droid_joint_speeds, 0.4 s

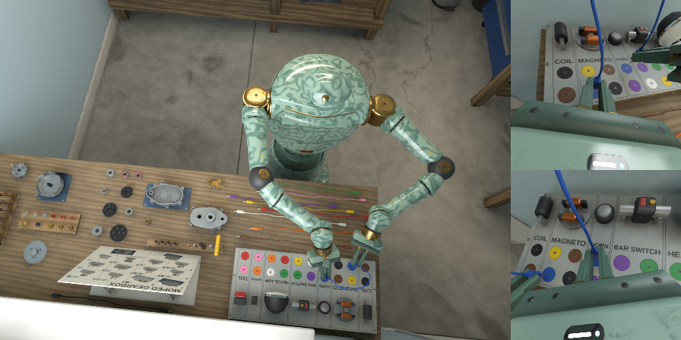R joints 102 -2 -104 58 75 -57 74, 710 70 81, 67 21 -71, 31 -95 1, 11. L joints 98 51 -105 105 36 -40 82, 654 190 72, 80 -31 -51, -37 -93 0, 11. Torso joints 263. Base. Camera 800 -203 1477, -34 -2 -94, -7 100 1

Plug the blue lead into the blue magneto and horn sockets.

[-0.03, 0.00, 0.00, 0.01, -0.02, 0.02, 0.03, 1.00, -0.04, -0.03, 0.03, -0.03, -0.05, 0.00, 0.03, 1.00, 0.000, 0.000, 0.000, 0.000]
